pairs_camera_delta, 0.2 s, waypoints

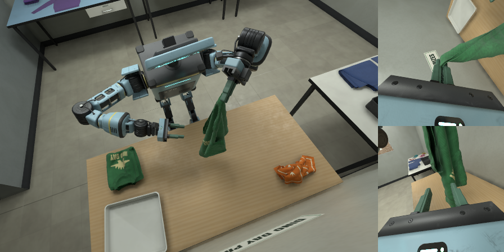R -36 29 898, 99 9 10, -3 88 -48, 47. L 123 -95 602, -40 91 10, 57 16 81, 3. Base. Camera 1131, -7 -49 -87

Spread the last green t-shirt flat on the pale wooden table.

R: position x=+19 y=-4 z=-5 rotation rx=+0.0 ry=-1.2 rz=+0.1 | L: position x=+2 y=+3 z=-1 rotation rx=+0.3 ry=+2.3 rz=+4.1 grip=-3 | base forward=+0 left=+0 turn_left=+0.0
